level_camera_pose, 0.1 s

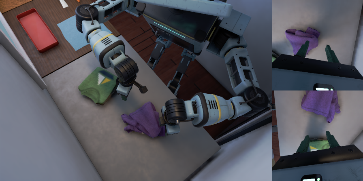R -20 875 402, 0 100 0, -37 0 -93, 56. L 158 895 247, 0 100 0, 18 0 -98, 56. Base. Camera 1827, 2 90 43, 100 -2 0
R495719350500600500463500407056 L539724312500600500518500402056 B500500500

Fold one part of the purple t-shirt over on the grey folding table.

R494722347500600500450500414056 L540727312500600500512500401056
